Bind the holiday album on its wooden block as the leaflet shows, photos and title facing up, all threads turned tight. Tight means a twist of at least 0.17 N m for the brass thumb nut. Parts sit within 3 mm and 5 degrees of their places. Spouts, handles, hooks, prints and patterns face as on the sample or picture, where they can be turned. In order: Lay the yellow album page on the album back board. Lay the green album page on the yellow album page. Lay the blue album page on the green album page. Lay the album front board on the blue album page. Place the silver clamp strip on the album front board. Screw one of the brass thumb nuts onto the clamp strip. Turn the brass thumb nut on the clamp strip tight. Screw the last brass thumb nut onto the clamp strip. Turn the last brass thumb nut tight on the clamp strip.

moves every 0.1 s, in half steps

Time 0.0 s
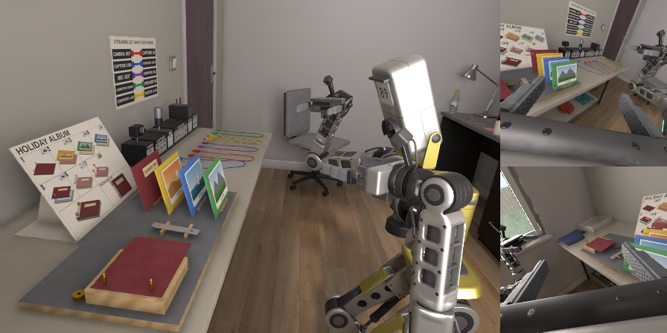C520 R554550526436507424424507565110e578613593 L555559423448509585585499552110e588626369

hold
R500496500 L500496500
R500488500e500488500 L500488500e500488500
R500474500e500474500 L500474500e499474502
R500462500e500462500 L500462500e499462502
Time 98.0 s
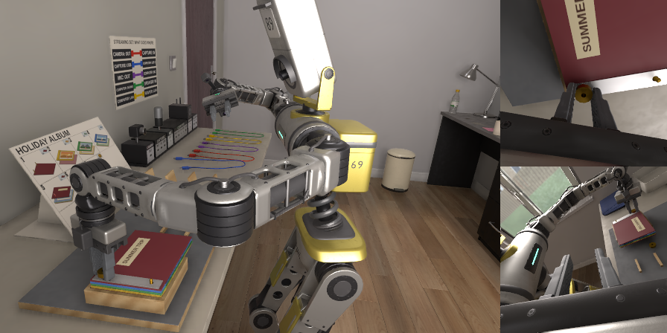C520 R481553506508525404407536502034e531555604 L430617397500600500578500438024e494560363

L500500500500612500500
L500500500500612500500
L500500500500612500500
L500500500500612500500
L500500500500604500500
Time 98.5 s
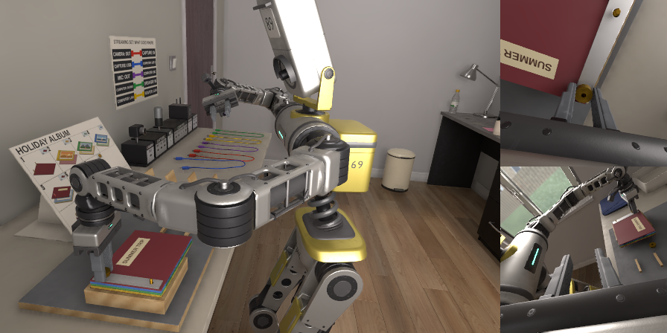C520 R481553506508525404407536502034e531555604 L430617397500600500488500401024e494560363

L500500500500566500500
L500500500500526500500
hold
hold
L500500500500500500511
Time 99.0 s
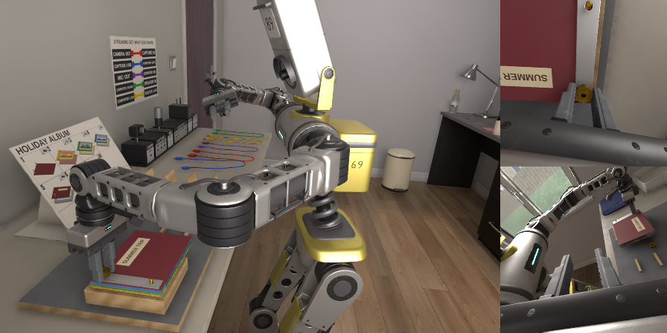C520 R481553506508525404407536502034e531555604 L430617397500600500468500405025e494561363

hold
hold
hold
L500500500500492500500
L500500500500454500500e500492500
L500500500500412500500
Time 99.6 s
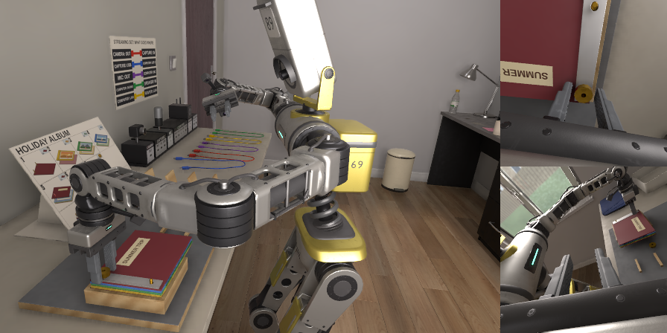C520 R481553506508525404407536502034e531554604 L430617397500600500481500402035e494560363

L500500500500392500500
L500502500500388500500
L500500500500388500500
L500500500500388500500
L500500500500388500500
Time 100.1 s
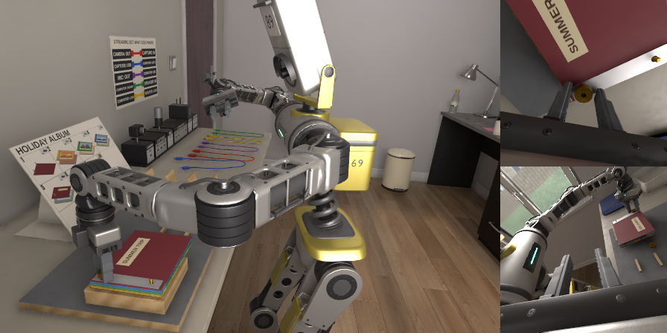C520 R481553506508525404407536502034e531554604 L430617397500600500573500432035e494560363

L500500500500388500500
L500500500500388500500
L500500500500388500500e500496500
L500500500500386500500
L500500500500386500500
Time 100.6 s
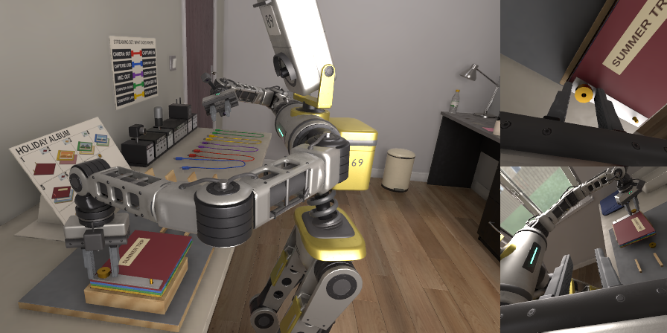C520 R481553506508525404407536502034e531553604 L430617397500600500598500518035e494560364

L500500500500388500500
L500500500500388500500
L500500500500388500500
L500500500500388500500e501494498
L500500500500388500500
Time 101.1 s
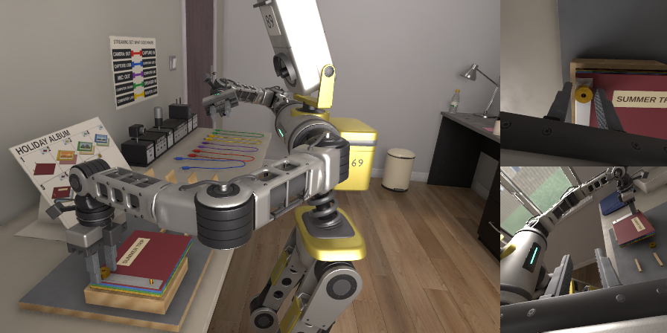C520 R481554506508525404407536502034e531554604 L430617397500600500524500597035e494561364

L500498500500388500500
L500498500500388500500
L501502498500388500500
L500500500500388500500
L500500500500388500500
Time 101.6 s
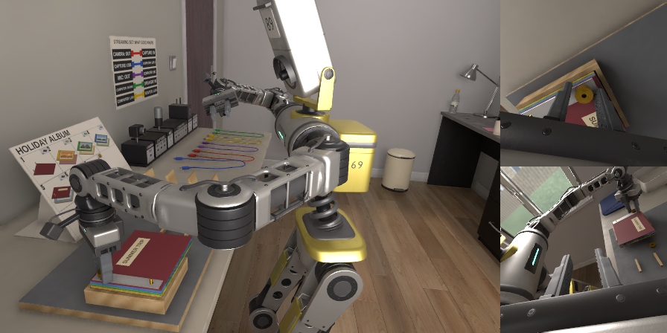C520 R481553506508525404407536502034e531555604 L430617397500600500429500571035e494561363

L500500500498388499500
L500500500501388498500
L499500502501388498500
L502500501500386500500
L500500500500388500500
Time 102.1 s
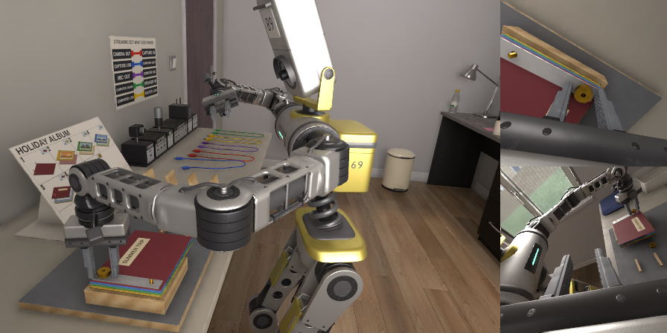C520 R481553506508525404407536502034e531555604 L430617397500600500403500475035e494562364

L501500498500396500500e500496500
L500500500500434500500
L500500500500474500500
L500502500
L500500500500500500465
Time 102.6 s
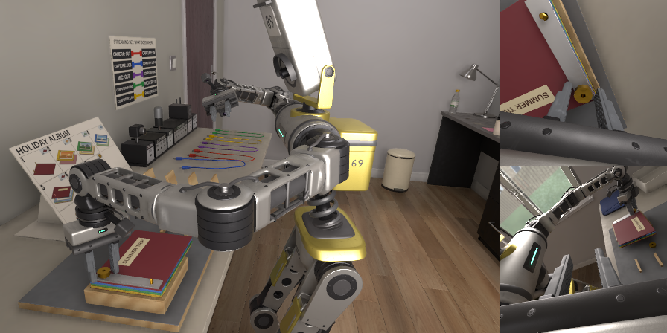C520 R481554506508525404407536502034e531554604 L430617397500600500428500431035e494562364

hold
hold
L500500500
L500500500500508500500
L500500500500546500500
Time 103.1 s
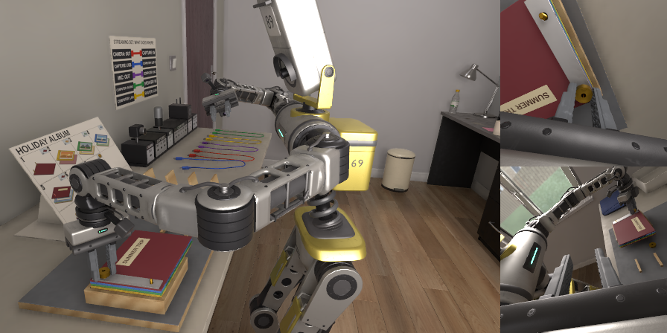C520 R481553506508525404407536502034e531554604 L430617397500600500426500433023e494562363

L500500500500588500500
L500500500500608500500
L500500500500612500500
L500500500500612500500
L500500500500612500500
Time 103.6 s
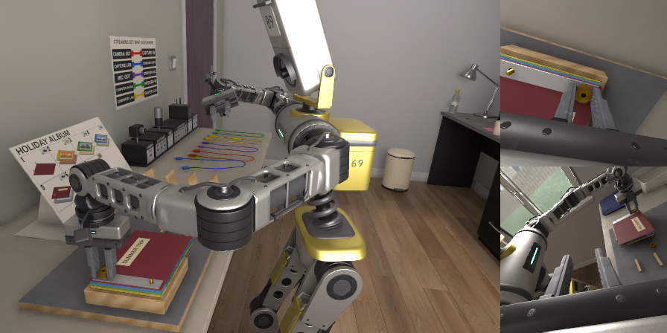C520 R481553506508525404407536502034e531554604 L430617397500600500402500518023e494562364

L500500500500612500500
L500500500500612500500
L500500500500612500500e500494500
L500500500500612500500
L500500500502612501500
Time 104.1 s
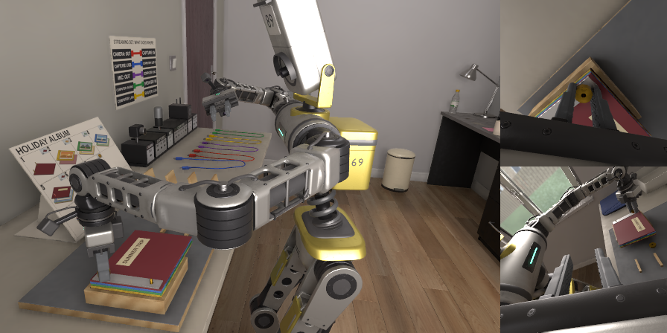C520 R481553506508525404407536502034e531553604 L430617397500600500465500594023e494561364

L500500500502612501500
L500500500500612500500
L500500500500612500500
L500500500502612501500
L500500500502612501500
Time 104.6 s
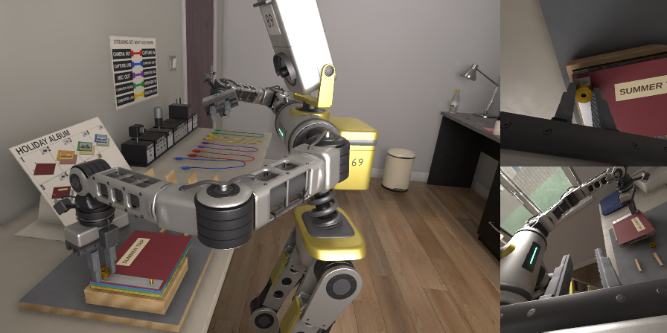C520 R481553506508525404407536502034e531553604 L430617397500600500554500584023e494561364

L500500500500612500500
L500500500500612500500e498490499
L500500500500612500500
L500500500500612500500
L500500500500612500500
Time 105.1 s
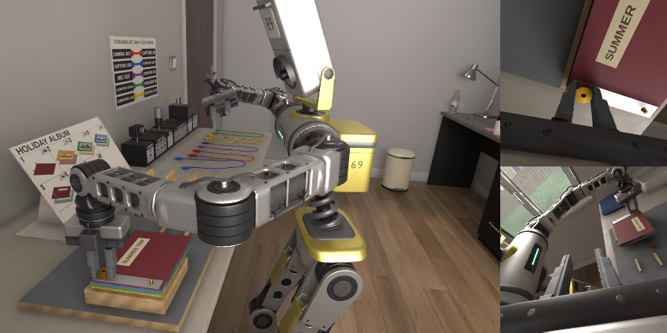C520 R481553506508525404407536502034e531555604 L430617397500600500599500486023e494560363

L500500500500612500500
L500500500500612500500
L500500500500612500500
L500500500500612500500
L500500500500612500500
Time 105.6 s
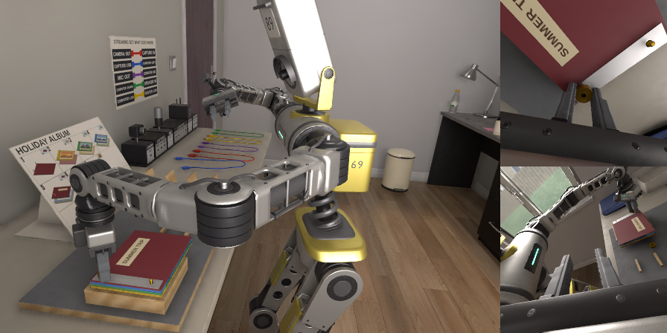C520 R481553506508525404407536502034e531555604 L430617397500600500539500408023e494560363

L500500500500612500500
L500500500500606500500
L500500500500568500500e500492500
hold
hold
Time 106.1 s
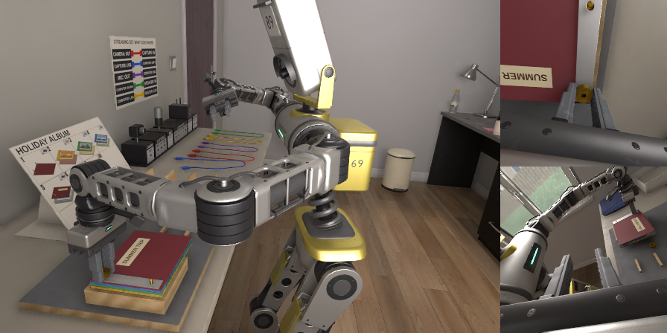C520 R481553506508525404407536502034e531554604 L430617397500600500469500405023e494560363

hold
L500500500500500500512
hold
hold
hold
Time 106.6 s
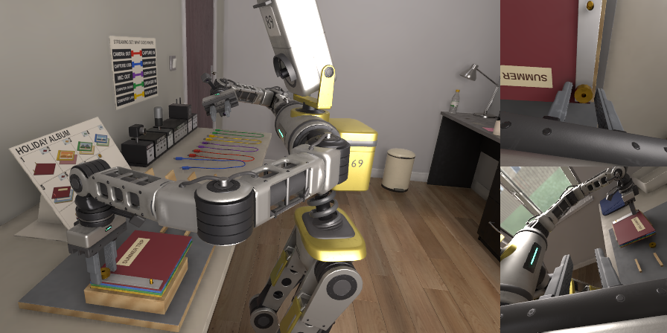C520 R481553506508525404407536502034e531554604 L430617397500600500469500405035e494560363

L500500500500492500500
L500500500500454500500
L500500500500414500500
L500500500500392500500
L500500500500388500500
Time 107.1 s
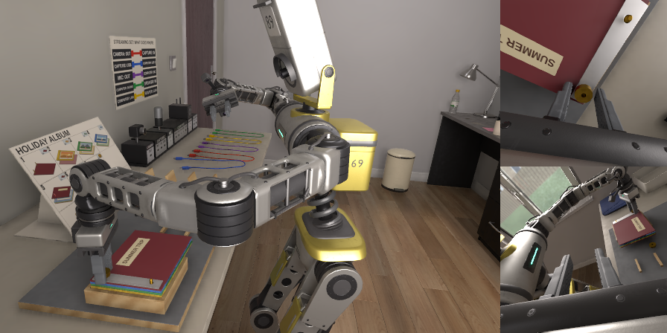C520 R481553506508525404407536502034e531554604 L430617397500600500522500402035e494560363

L500500500500388500500
L500500500500388500500
L500500500500388500500
L500500500500388500500e498496501
L500500500500388500500
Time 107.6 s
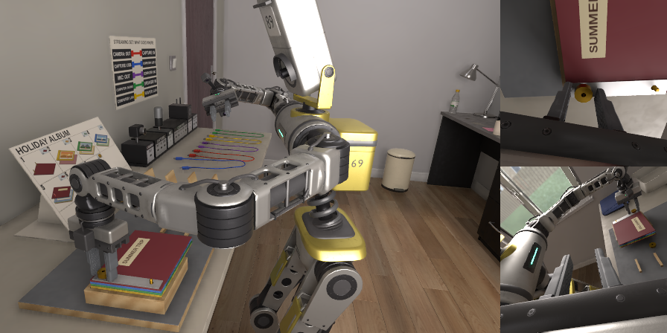C520 R481553506508525404407536502034e531554604 L430617397500600500595500469035e494560364

L499500502500388500500
L500502500500388500500
L500500500500388500500
L500500500500388500500
L500500500500388500500
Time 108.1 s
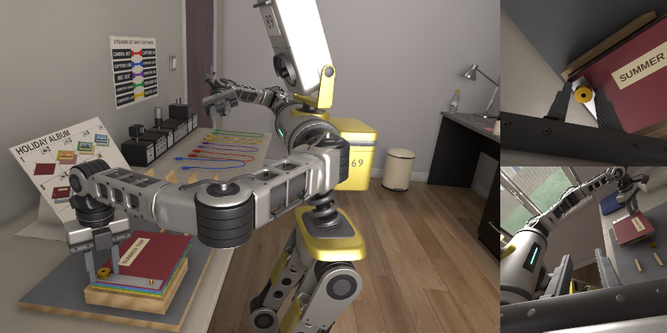C520 R481553506508525404407536502034e531554604 L430617397500600500576500565035e494561364

L500500500500388500500
L500500500500388500500e501492498
L500500500500388500500
L500498500500388500500
L500498500498388499500
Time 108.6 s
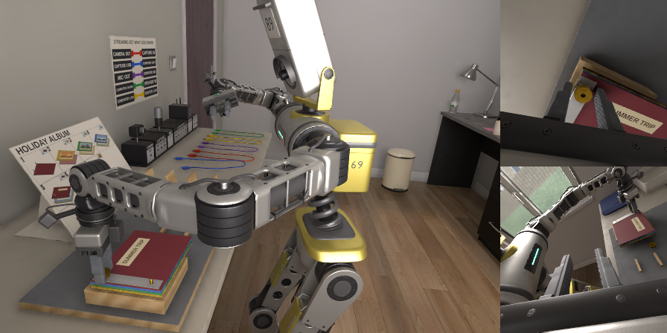C520 R481554506508525404407536502034e531555604 L430617397500600501493499600035e494561363

L500502500498388499500
L500500500500388500500
L500500500500388500500
L500500500500388500500
L500502500500388500500
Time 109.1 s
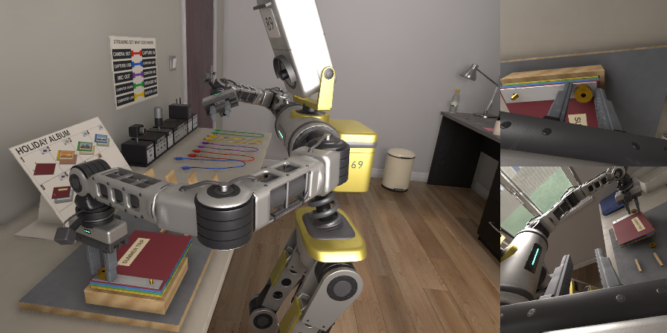C520 R481553506508525404407536502034e531555604 L430617397500600500407500536035e494562364

L500500500500388500500
L500500500500388500500
L500500500500388500500
L500500500500396500500
L500500500500434500500
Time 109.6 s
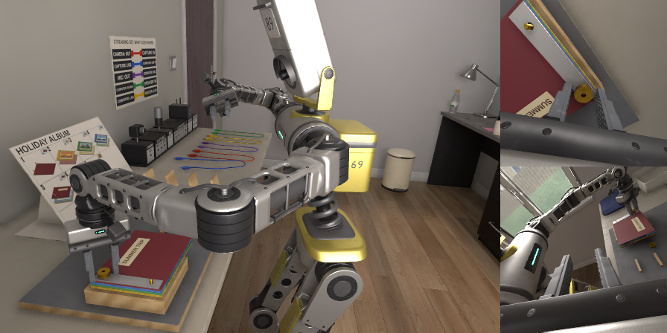C520 R481553506508525404407536502034e531555604 L430617397500600500420500440035e494563364

hold
hold
L500500500500500500465
hold
hold
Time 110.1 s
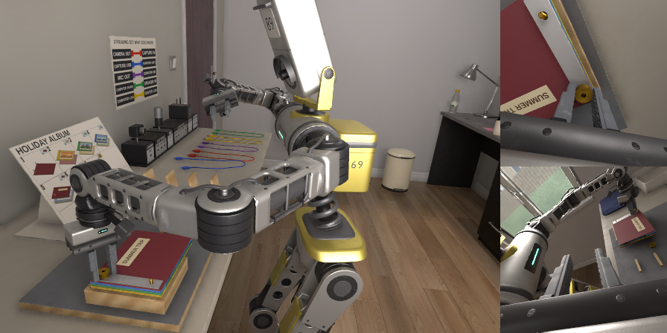C520 R481553506508525404407536502034e531555604 L430617397500600500427500431025e494563364

hold
L500500500500506500500e500492500
L500500500500540500500
L500500500500578500500
L502500501501596498500
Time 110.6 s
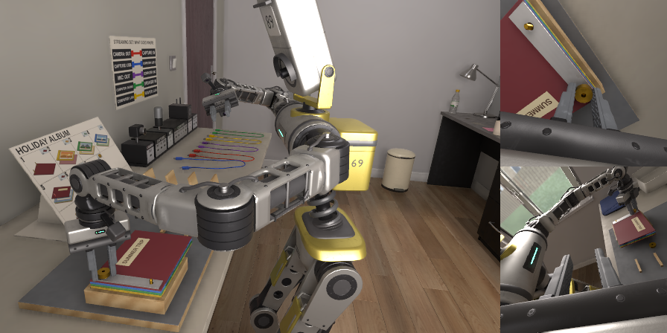C520 R481553506508525404407536502034e531554604 L430617397500600500411500455024e494562364

L500500500500598500500
L500500500500598500500
L500500500500600500500
L500500500500600500500
L500500500500598500500
